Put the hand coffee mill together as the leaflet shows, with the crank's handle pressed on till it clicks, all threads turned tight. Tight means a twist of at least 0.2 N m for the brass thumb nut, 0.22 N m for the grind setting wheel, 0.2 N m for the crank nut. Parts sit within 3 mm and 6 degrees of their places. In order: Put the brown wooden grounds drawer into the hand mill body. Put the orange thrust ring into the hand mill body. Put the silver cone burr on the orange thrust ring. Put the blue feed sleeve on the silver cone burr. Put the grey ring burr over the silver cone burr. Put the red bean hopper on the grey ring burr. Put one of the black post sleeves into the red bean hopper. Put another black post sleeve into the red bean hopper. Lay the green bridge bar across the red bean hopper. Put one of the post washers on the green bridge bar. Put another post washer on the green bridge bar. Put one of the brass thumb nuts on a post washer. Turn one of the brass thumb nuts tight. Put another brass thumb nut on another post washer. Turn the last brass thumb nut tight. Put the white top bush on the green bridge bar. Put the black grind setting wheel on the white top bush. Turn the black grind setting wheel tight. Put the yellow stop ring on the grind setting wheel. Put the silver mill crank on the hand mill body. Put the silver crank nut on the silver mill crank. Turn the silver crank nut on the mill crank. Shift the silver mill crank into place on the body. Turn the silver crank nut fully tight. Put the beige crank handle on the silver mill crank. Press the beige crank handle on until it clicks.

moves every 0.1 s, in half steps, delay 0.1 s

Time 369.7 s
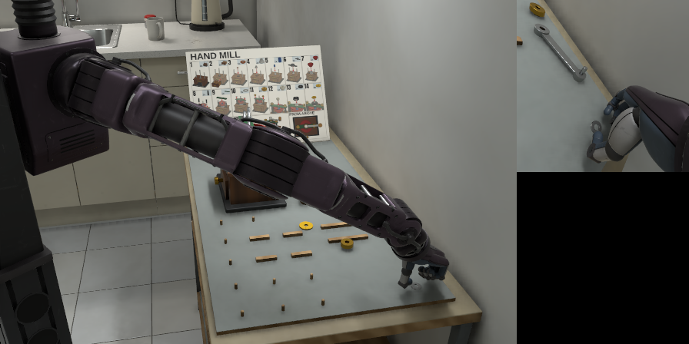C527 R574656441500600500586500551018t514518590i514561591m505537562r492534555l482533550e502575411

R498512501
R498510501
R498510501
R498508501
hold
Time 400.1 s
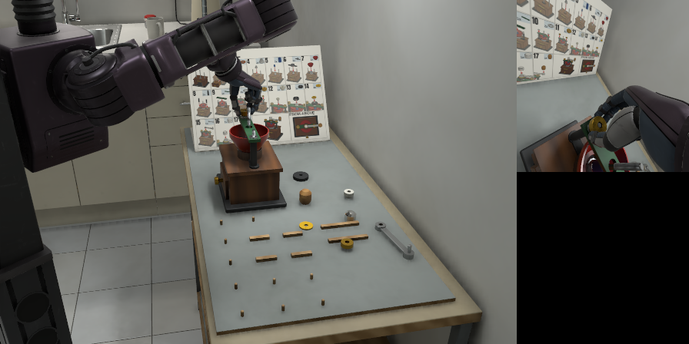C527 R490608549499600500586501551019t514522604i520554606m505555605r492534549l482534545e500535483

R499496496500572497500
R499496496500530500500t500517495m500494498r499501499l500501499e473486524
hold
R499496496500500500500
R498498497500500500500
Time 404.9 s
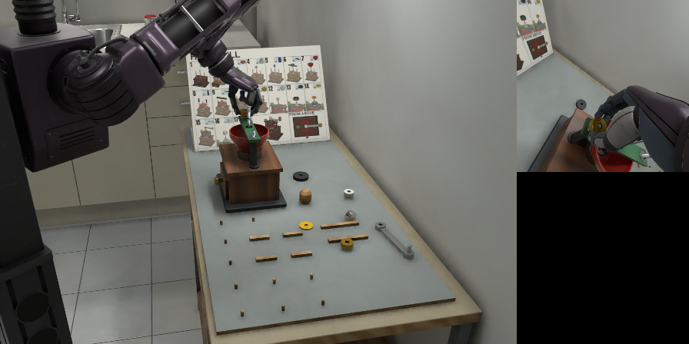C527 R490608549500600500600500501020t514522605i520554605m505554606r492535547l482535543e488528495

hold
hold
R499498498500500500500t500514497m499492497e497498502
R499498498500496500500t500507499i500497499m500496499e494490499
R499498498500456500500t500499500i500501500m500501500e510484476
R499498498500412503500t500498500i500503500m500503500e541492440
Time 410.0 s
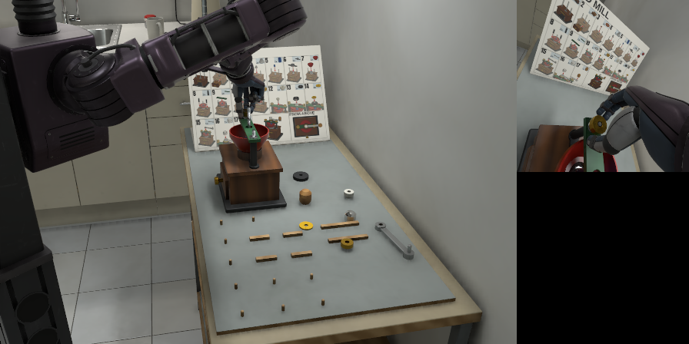C527 R490608548500600499524501597032t513517604i520562606m506562605r492534555l482533548e505535469

R498498504500424500500r500500501e511516480
R498498504503426500500l500500501e523554477
R496498501503424500500e530588477
R497500500501422502500t500503500i500495500m500496500e527606486
R496500498500410500500t500505500i500494500m500495500
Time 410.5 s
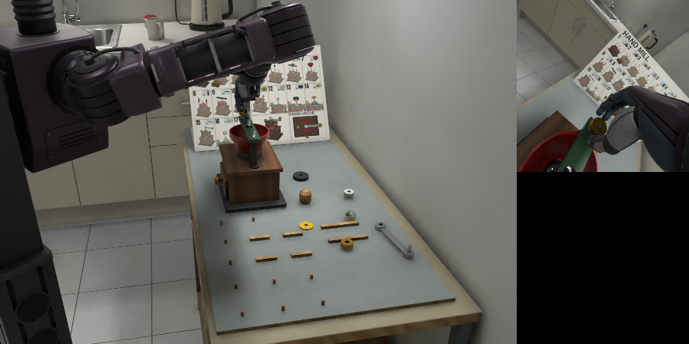C527 R490608549500600500463500593031t513517604i520560606m506561605r492534555l482533550e510548465

R494500499500400500500i500493500m500495500
R493498500503416500500t500504500i500493500m500495500
R494498502503452500500t499501500i500493500m500495500
R498498501502512499500t499500500i500497500m500494500
R500500500498570497500t499503499i499496499m500499499
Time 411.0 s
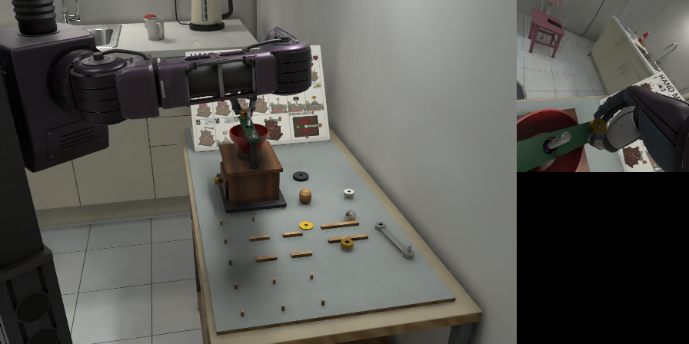C527 R489608549499600500422499563022t514519605i521553606m506554606r492534555l482533550e509559471

R500500500499598498500t500511498i499494498m499497498r500500499l500500499e503432459
R502500499502598499500t501517496i498491497m499494497r500500497l500500498
R502500499502586499500t502518495i498490496m499491496l501500498
R500500500500582500500l501500498e481426508
R499500498500582500500r500500498l501500498
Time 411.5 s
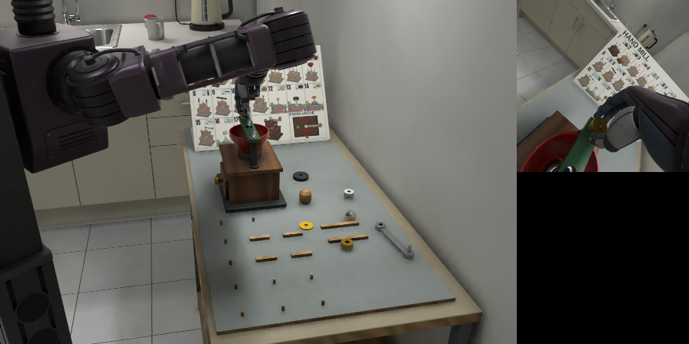C527 R489608549500600500482500598019t513522604i521552606m505555605r492534553l483533548e509545465

R499498498500582500500r500500498l500500498
R499498498502590499500t502511497i498491497m500493497r500500498l500500498
R500498500500604497500t502513497i498490497m500492497r500500498l500500498e484494550
R499498498500618497500t502514496i498489497m500491497r500500498
R499498498499626498500t502516496r500500498l500501498e455474592
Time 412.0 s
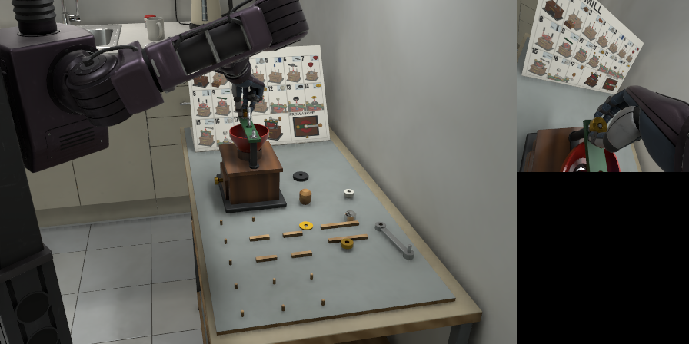C527 R490608549500600500555500584019t514522604i521553606m505554605r492534550l483533545e506538471

R498498497500626500500e428448603
R498498497499624498500i497489496r499501499e408434606
R498498497500600497500t501514496i497490496m500494497r499501499l500501499e415448584
R496496498500558497500t501515495i497489496m500493497
Rt501516495r500501499
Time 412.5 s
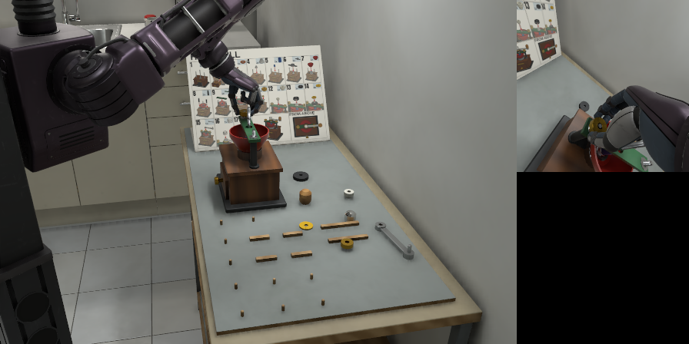C527 R490608549500600500600500505019t514521604i520553606m505554605r491534548l482534543e489529493

Rt501514496i498490497l500501500
Rt501516496i498489497m500492497r500501499
Rt501513497i499491498m500494498
R498498497500500500500t500505499i499496499m500498499
R498498497500498500500t500499500i500501500m500501500r500499500l500499500
R497500500501462502500t500497500i499503500m500503500
R497500500500416503500t500495500i499505500m500505500e536488446
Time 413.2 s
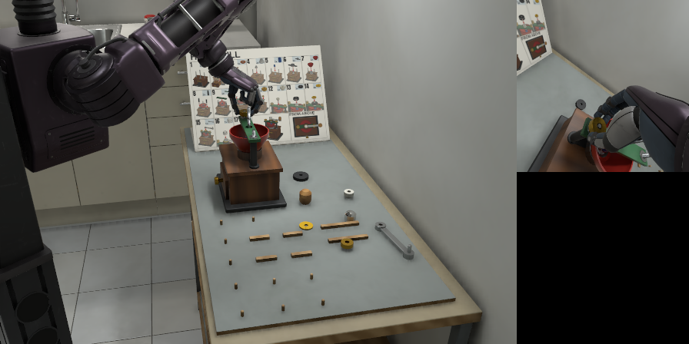C527 R490608549501600500600499501021t514520605i520554606m505555605r492535547l482535543e487528496

R497500500500382503500t499494500i499509499m500507500r500500503l500500502e563508415
R497498500500376500500t499498500i500507499m500504500r500499503l500499503e578536399
R496500501501374502500i500503499r500499506l501499505e579554394
R498500501501376502500t499502500l500500503e560548404
R497500502501388502500l500500503
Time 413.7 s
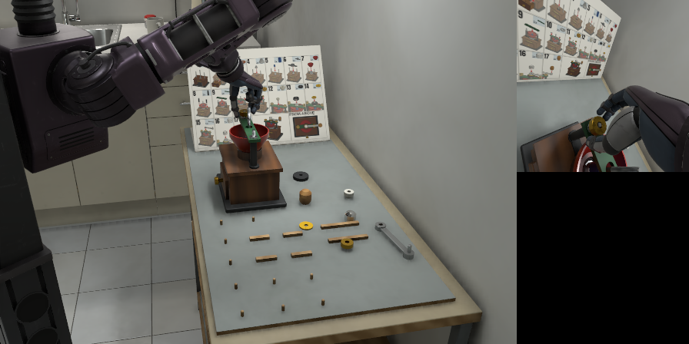C527 R490608549500600499566501575034t513516604i520563605m505562605r492534551l482533546e501532478

R496498501503408500500r500500502
R496496501501422502500
R497498502500426500500r500500502l501499502e515526480
R498498504502424499500e527570479
R497500502503424500500e531600478
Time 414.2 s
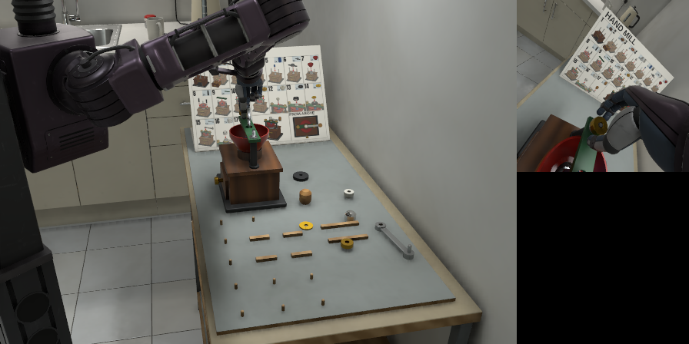C527 R489608549500600499494501600032t513517605i520562605m505562605r492533555l482533549e506536468

R497500500501418502500t500505500i500496500m500495500e521602492
R496498498500406500500
R494498499500402500500t500505500i500495500m500495500
R494498502501430502500t499500500i500495500m500495500
R496500501501474502500m500495500
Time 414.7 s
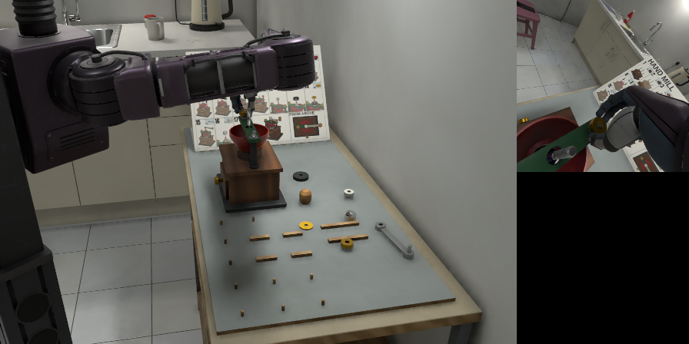C527 R490608549500600499431501573024t513520605i520558605m505557605r492533556l482532550e510557469

R497500500500538497500i500495500m500494500
R500500500499584496500i500495500m500499499e506448457
R499500498500600497500t501505499i500499499m500497498
R499500498500594500500t502511497i499497498m500494497r500501498l500501498e492418481
R500500500500586500500t503517496i499494498m500491497r500500497l500500498e482416503
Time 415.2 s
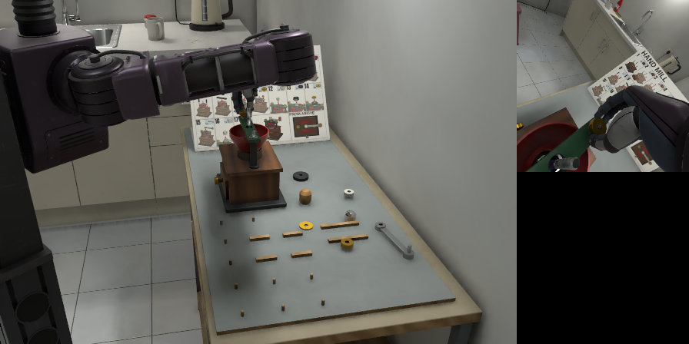C527 R490608549501600499455501589022t511519605i520554606m505554606r492533556l482532550e510551466

R499498498500582500500t503517496i499492498m500489496l501500498
R496498498502580499500i499491498r500500498l501500498
R497498500502582499500r500500498
R497498500502596499500t502515496r500500498l500500498e487494538
R497498500500612500500r500500498l500500498
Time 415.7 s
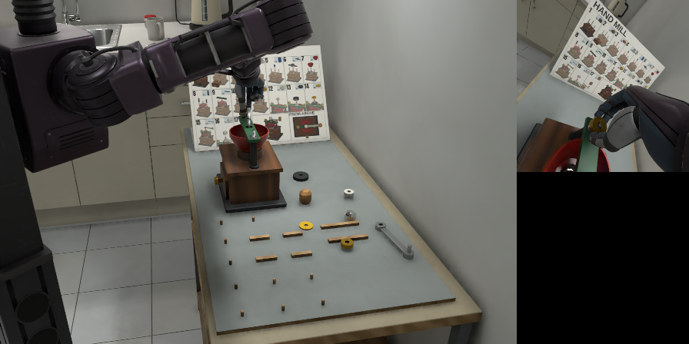C527 R490608549500600500520500598020t513522604i521554605m506554606r492534552l483533547e507539468

R497498500499622498500e468490581
R497498500499626498500r500500498l500500498e445466599
R496498498499624498500e417440609
R496498498500620497500e404436603
R496496498500586497500r500501498l500501499e425460574
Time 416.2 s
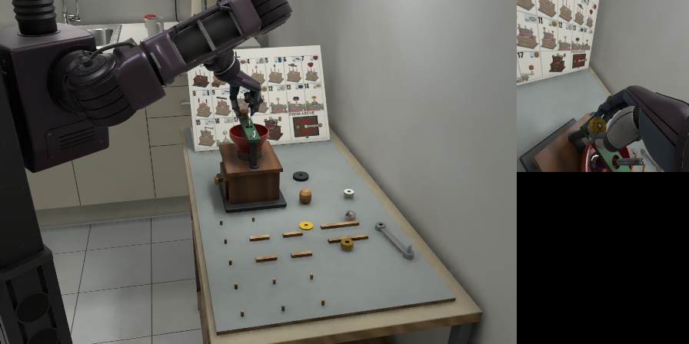C527 R490608549499600500592501539020t513521605i520554605m506553606r492533550l482533545e497533486

R497496500499544498500
hold
R497498500
hold
Rt502510498i499495499m499494498r500501500
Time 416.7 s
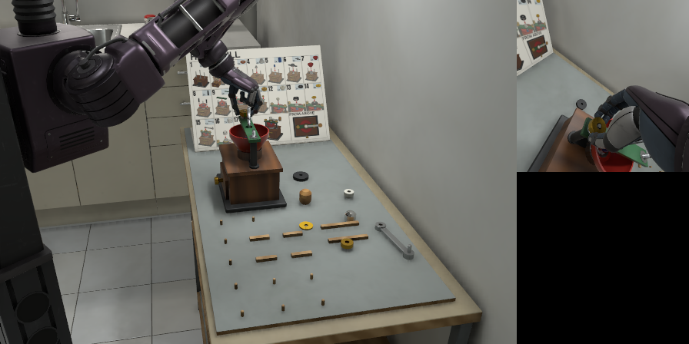C527 R490608549500600500600500501020t513521605i520554605m506553606r492534548l482534544e487528495

R497498500500504500500t500502500i500499500m500499500r500501500
R497498500500488500500t500498500i500502500m500502500r500499500
R497500500500444500500t500496500i500504500m500504500r500499500
R497500500500400500500t500494499i500507499m500509499r500499501l500500501
R496500498500380500500t500496500i500506500r500500503l500499503e571520409
R497498500500374500500t500499500m500504499r500499503l500499502e576538399
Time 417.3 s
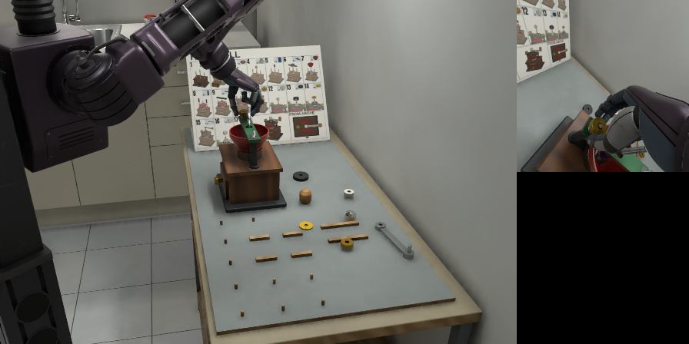C527 R490608549500600500595500532029t513517605i521558605m505558606r492534548l482534544e491527490

R498500501501374502500t500502500i499501500r499501504l500499505e570552398
R498500501501382502500m500499500r499501503
R496500501501398502500r500501503
R496498501500416500500
R497496502500424500500r500500502e510512479
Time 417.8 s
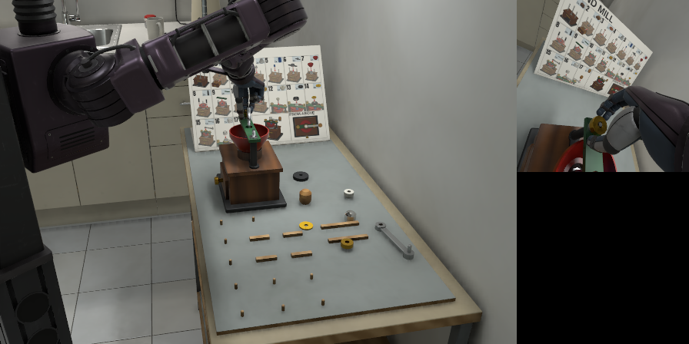C527 R490609549500600499526501596032t513517604i520561605m505562605r491534554l482533549e505535470

R497498502500426500500e522546475
R498498501501426502500e530582477
R497500500501426502500e527598483
R497500500501416502500t500505500i500496500m500495500
R494500499500402500500
